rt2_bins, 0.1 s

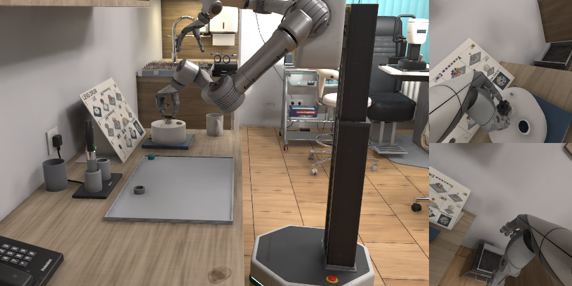R 633 -296 380, 0 0 -100, 100 -8 0, 104, tips 9 -10 133, 25 112 135, 7 113 135, -11 113 131. L 654 33 130, 1 -2 -100, -95 31 -2, 24, tips 14 -23 134, 16 -78 136, 7 -47 80, -11 -43 71. Base. Camera 117 1794 574, 18 -94 -30, -98 -19 1

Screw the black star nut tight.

0 128 128 128 128 128 128 0 128 128 128 128 128 128 128 128 128 128 128 128 128 128 128 128 127 156 213 128 128 128 128 129 128 128 128 128 128 128 128 128 128 128
